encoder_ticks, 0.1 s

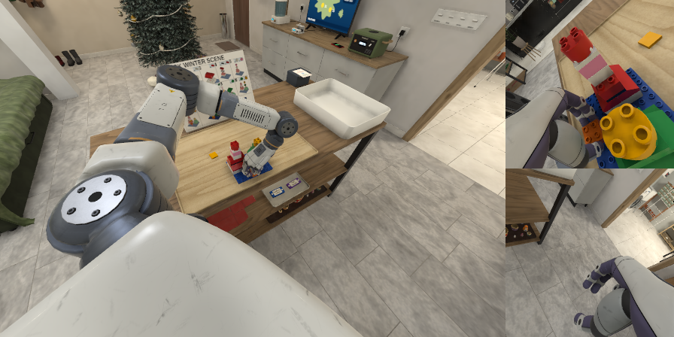R joints 114 95 -108 117 82 -60 14, 466 -433 989, 0 0 -100, 99 17 0, 38, tips 15 20 125, 24 73 126, 6 74 125, -10 40 66, -21 39 60. L joints 89 48 -112 96 103 -101 -154, 429 305 832, 1 0 -100, 93 -36 1, 25, tips 15 -25 124, 24 -65 125, 7 -66 124, -10 -43 56, -22 -42 51. Torso joints 659. Base. Head 40 52. Camera 105 46 1364, 48 40 -78, 64 -77 0
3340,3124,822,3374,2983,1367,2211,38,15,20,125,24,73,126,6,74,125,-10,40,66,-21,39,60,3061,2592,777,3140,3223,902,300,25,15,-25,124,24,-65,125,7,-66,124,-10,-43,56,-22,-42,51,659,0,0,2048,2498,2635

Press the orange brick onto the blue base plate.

3341,3124,822,3373,2983,1365,2210,39,15,20,125,24,73,126,6,73,125,-10,40,66,-21,39,60,3062,2594,779,3143,3224,899,300,27,15,-23,124,24,-67,125,7,-68,124,-10,-44,55,-21,-42,51,659,0,0,2048,2498,2635
